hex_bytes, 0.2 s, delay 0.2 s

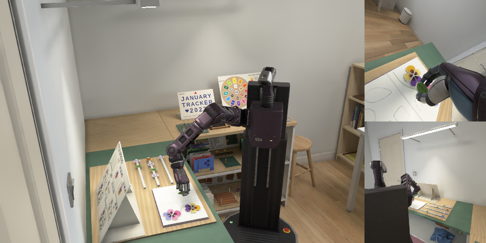R -20 934 1351, -8 100 -5, 43 -1 -90, 22, tips 13 22 104, 20 57 105, 5 56 106, -8 34 52, -18 33 47. Base. Camera 1819, -1 39 92, 100 3 0

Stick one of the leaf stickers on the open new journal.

78D9728DD7C97D9687E7F800800800800800800800800800800800800800800800800800800
